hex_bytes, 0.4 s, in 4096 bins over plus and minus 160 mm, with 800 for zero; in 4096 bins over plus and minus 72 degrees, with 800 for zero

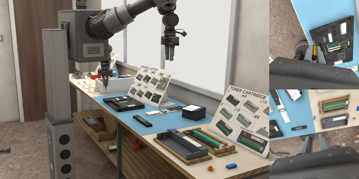R 195 216 1611, 0 100 0, 48 0 -88, 30. L -224 500 2195, 0 100 1, 100 0 -10, 14. Base. Camera 1457, 0 24 97, 100 0 0

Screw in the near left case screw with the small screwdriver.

800800800800800800BA680E7EE7FB8017FAD6EFFF800800800
